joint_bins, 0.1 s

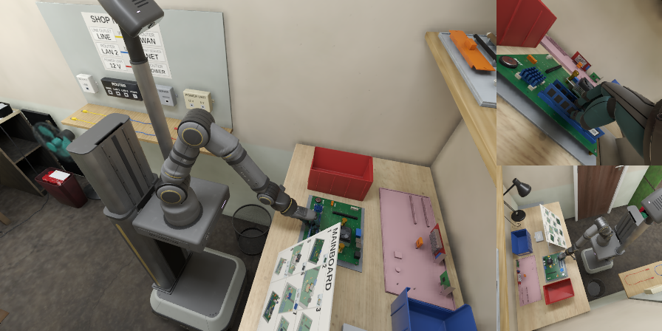R joints -20 20 -10 126 18 -19 -5, 528 84 46, 28 5 -96, 96 -2 28, 0, tips 13 37 102, 20 46 105, 5 46 105. Torso joints 535. Base. Camera 498 -459 839, -25 68 -69, 95 32 -3

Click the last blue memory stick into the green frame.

127 125 127 129 129 128 127 0 128 128 128 127 127 127 128 128 128 128 128 128 128
